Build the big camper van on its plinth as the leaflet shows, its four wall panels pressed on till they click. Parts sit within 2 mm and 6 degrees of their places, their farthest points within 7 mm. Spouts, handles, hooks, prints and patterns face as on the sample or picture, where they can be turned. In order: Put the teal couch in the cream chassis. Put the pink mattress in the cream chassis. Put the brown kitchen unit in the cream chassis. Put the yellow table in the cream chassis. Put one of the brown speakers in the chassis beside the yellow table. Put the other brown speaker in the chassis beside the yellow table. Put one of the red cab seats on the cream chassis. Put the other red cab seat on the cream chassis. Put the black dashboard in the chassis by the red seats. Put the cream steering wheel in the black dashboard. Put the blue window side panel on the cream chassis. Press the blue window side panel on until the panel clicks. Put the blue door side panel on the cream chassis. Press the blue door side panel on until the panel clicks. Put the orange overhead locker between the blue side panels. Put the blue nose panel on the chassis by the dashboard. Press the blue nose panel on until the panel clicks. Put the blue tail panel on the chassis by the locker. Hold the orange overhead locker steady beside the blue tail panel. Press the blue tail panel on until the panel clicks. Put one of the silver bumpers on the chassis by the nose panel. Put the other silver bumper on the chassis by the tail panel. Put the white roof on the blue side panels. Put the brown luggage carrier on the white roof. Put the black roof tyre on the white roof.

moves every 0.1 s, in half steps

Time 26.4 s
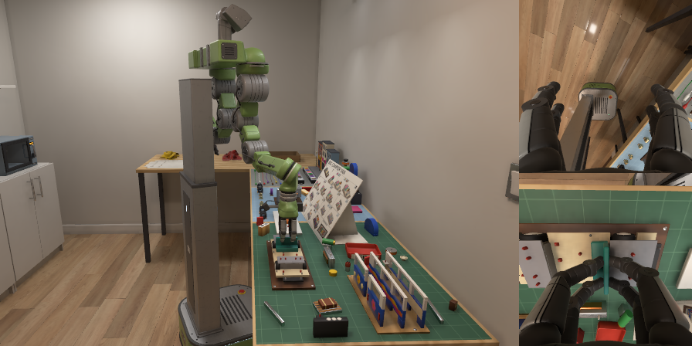C513 R526633546500600502494498600001t518493645i518510646m482509646r482492645e496566615 L415601791500600499591500541126t518574647i518426647m482426647r482574647e447563725

R500506500
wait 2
Rt500518491i500471484m500473485r500526486
Rt500499500i500499500m500499500r500501500
Ri500501500m500501500r500499500
Rt500499500i500501500m500501500r500499500
Rt500499500i500501500m500501500r500499500
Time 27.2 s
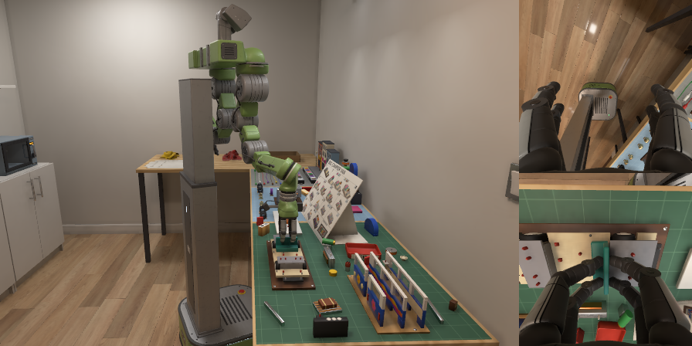C513 R526634546500600502494498600005t518491646i518512647m482511646r482490646e496567615 L415602791500600499591500541126t518574647i518426647m482426647r482574647e447563725

Rt500498500i500501500m500502500r500498500
Rt500494500i500504500m500504500r500495500
Rt500494500i500504500m500504500r500495500
Ri500503500
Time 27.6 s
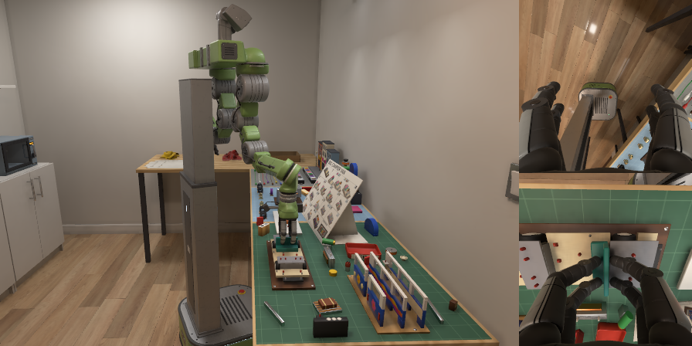C513 R526634546500600503494497600014t518486646i518515647m482515646r482486646e496567615 L415601791500600499591500541126t518574647i518426647m482426647r482574647e447563725

Ri500501500
R500492498t500499501
R500476498
R500466500
